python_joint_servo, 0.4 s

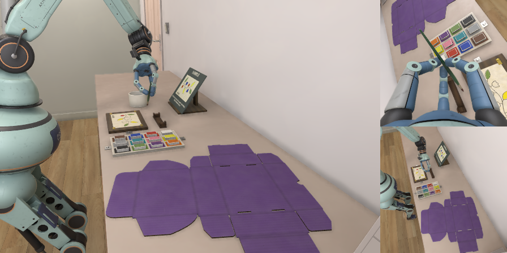R joints -14 24 115 -53 62 -66, 411 -66 157, -1 -70 -71, -48 63 -62, 10, tips 0 -13 146, 10 6 145, -12 7 146. Torso joints 278. Base. Camera 237 -1127 418, 28 89 -35, 96 -30 0
arm.servo_j([-0.253, 0.419, 2.006, -0.926, 1.078, -1.148])
arm.gripper.move(0.010)
arm.move_thumb(0.000, -0.013, 0.146)
arm.move_index(0.010, 0.006, 0.145)
arm.move_middle(-0.012, 0.007, 0.146)
torso.move(0.278)
base.move(0.000, 0.000, 0.000)

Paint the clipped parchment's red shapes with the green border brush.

arm.servo_j([-0.014, 0.411, 2.068, -1.069, 0.888, -1.201])
arm.gripper.move(0.000)
arm.move_thumb(0.000, -0.012, 0.146)
arm.move_index(0.006, 0.003, 0.143)
arm.move_middle(-0.009, 0.007, 0.146)
